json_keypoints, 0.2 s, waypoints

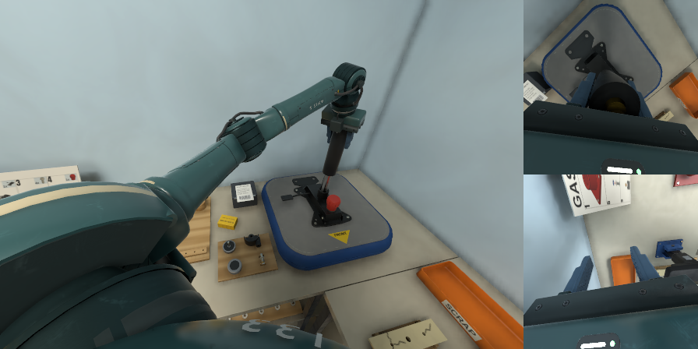R 466 -592 337, -1 0 -100, -85 53 1, 62. L 678 200 383, 34 -1 -94, -4 -100 0, 49. Base. Head 40 37. Camera 97 56 647, 62 51 -60, 64 -77 0
{"right": {"points": [467.1, -592.2, 457.4, 500.9, -614.2, 337.1, 431.2, -570.4, 337.7]}, "left": {"points": [636.6, 201.1, 495.4, 676.6, 165.5, 382.6, 679.3, 234.5, 382.9]}, "base": [0.0, 0.0, 0.000], "head": [0.692, 0.641]}

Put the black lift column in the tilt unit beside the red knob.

{"right": {"points": [466.1, -592.5, 457.5, 500.0, -614.5, 337.2, 430.3, -570.7, 337.7]}, "left": {"points": [634.2, 200.5, 493.3, 674.6, 169.9, 380.6, 676.9, 229.1, 380.9]}, "base": [-0.1, 0.0, 0.000]}
